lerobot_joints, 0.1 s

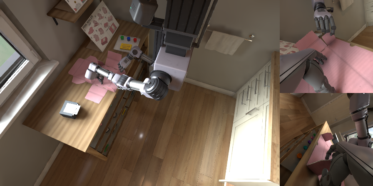R joints -6 -5 118 38 -78 -88, 447 -127 50, 50 8 -86, 14 97 18, 15, tips 16 25 108, 23 67 109, 5 44 74, -11 40 66, -27 38 60. L joints 44 -17 43 27 -89 -90, 559 -6 15, -3 -3 -100, 21 98 -3, 96, tips 15 12 123, 26 -105 125, 5 -97 125, -16 -106 122, -40 -102 103. Torso joints 659. Base. Camera -33 661 1286, 17 -43 -88, -94 -33 -2
{"right_j1.pos": -6.1, "right_j2.pos": -5.3, "right_j3.pos": 118.3, "right_j4.pos": 37.7, "right_j5.pos": -78.1, "right_j6.pos": -87.5, "right_grip.pos": 16, "right_thumb_x.pos": 15.9, "right_thumb_y.pos": 25.1, "right_thumb_z.pos": 108.2, "right_index_x.pos": 22.7, "right_index_y.pos": 67.2, "right_index_z.pos": 109.3, "right_middle_x.pos": 5.0, "right_middle_y.pos": 43.6, "right_middle_z.pos": 73.5, "right_ring_x.pos": -11.3, "right_ring_y.pos": 40.0, "right_ring_z.pos": 66.3, "right_little_x.pos": -27.0, "right_little_y.pos": 37.6, "right_little_z.pos": 59.9, "left_j1.pos": 43.8, "left_j2.pos": -17.0, "left_j3.pos": 42.9, "left_j4.pos": 26.9, "left_j5.pos": -89.1, "left_j6.pos": -90.1, "left_grip.pos": 100, "left_thumb_x.pos": 15.0, "left_thumb_y.pos": 11.9, "left_thumb_z.pos": 123.1, "left_index_x.pos": 25.9, "left_index_y.pos": -104.9, "left_index_z.pos": 124.6, "left_middle_x.pos": 5.0, "left_middle_y.pos": -97.0, "left_middle_z.pos": 124.6, "left_ring_x.pos": -16.1, "left_ring_y.pos": -106.1, "left_ring_z.pos": 121.8, "left_little_x.pos": -39.8, "left_little_y.pos": -102.4, "left_little_z.pos": 103.0, "t1.pos": 659.0, "forward.pos": 0.0, "left.pos": 0.0, "turn_left.pos": 0.0}

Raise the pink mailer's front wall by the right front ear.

{"right_j1.pos": -6.5, "right_j2.pos": -5.1, "right_j3.pos": 118.4, "right_j4.pos": 37.9, "right_j5.pos": -78.1, "right_j6.pos": -87.5, "right_grip.pos": 10, "right_thumb_x.pos": 15.9, "right_thumb_y.pos": 29.6, "right_thumb_z.pos": 108.2, "right_index_x.pos": 22.7, "right_index_y.pos": 63.2, "right_index_z.pos": 109.4, "right_middle_x.pos": 5.0, "right_middle_y.pos": 43.4, "right_middle_z.pos": 73.7, "right_ring_x.pos": -11.3, "right_ring_y.pos": 39.9, "right_ring_z.pos": 65.6, "right_little_x.pos": -27.0, "right_little_y.pos": 38.3, "right_little_z.pos": 59.4, "left_j1.pos": 43.4, "left_j2.pos": -17.3, "left_j3.pos": 41.7, "left_j4.pos": 25.6, "left_j5.pos": -88.3, "left_j6.pos": -90.0, "left_grip.pos": 100, "left_thumb_x.pos": 15.0, "left_thumb_y.pos": 11.2, "left_thumb_z.pos": 123.2, "left_index_x.pos": 25.5, "left_index_y.pos": -105.1, "left_index_z.pos": 124.8, "left_middle_x.pos": 5.0, "left_middle_y.pos": -105.1, "left_middle_z.pos": 125.1, "left_ring_x.pos": -16.5, "left_ring_y.pos": -106.7, "left_ring_z.pos": 122.0, "left_little_x.pos": -39.3, "left_little_y.pos": -102.5, "left_little_z.pos": 103.3, "t1.pos": 658.0, "forward.pos": 0.0, "left.pos": 0.0, "turn_left.pos": 0.0}
